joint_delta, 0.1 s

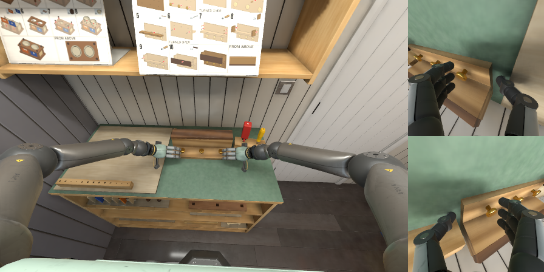R joints 67 37 -108 73 -14 2 25, 666 -138 906, 43 50 -75, -25 87 43, 81, tips 0 -48 145, 23 50 147, 0 50 147, -23 50 147. L joints 68 43 -111 71 -12 10 22, 665 217 908, 43 -51 -75, 26 86 -43, 80, tips 0 48 145, 23 -49 147, 0 -49 147, -23 -49 147. Torso joints 917. Base. Head 2 47. Camera 137 4 1643, 68 3 -73, 4 -100 0

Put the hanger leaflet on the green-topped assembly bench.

R524538507569479476503492t500503500i500495500m500495500r500496500 L529543506575475472503492t500496500i500504500m500505500r500504500 E499500
